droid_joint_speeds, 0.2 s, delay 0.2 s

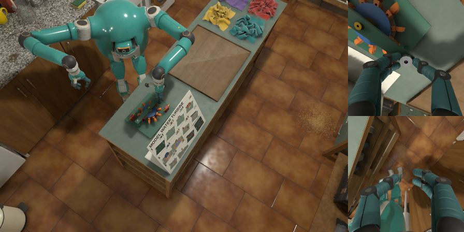R joints 119 98 -86 123 -69 89 -30, 387 -312 175, 1 0 -100, -18 -98 0, 28, tips 0 -23 145, 12 22 147, -12 22 147. L joints 112 53 -80 84 -78 89 -142, 548 134 128, 0 0 -100, -96 29 0, 24, tips 0 22 145, 12 -18 146, -12 -19 146. Torso joints 441. Base. Camera 1327 -32 1520, -40 14 -91, 28 96 2

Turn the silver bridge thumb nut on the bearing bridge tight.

[-0.02, -0.01, -0.01, 0.00, -0.01, -0.02, 0.00, 0.77, 0.000, 0.000, 0.000, 0.000, 0.000, 0.000, 0.000, 0.000, 0.000, 0.12, 0.00, -0.23, -0.01, 0.12, -0.13, 1.90, 0.76, 0.000, -0.005, 0.000, 0.000, 0.006, 0.000, 0.000, 0.000, 0.000, 0.004, 0.000, 0.000, 0.00]
